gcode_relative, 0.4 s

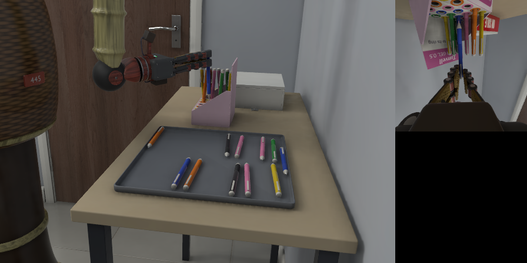R 496 332 183, 55 83 8, -83 55 1, 9. Base. Camera 893 -656 347, -36 87 -34, 92 39 2

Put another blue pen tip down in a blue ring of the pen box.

G91 G1 X1.6 Y5.1 Z-14.3 A-0.6 B-0.4 C0.0 S0.0
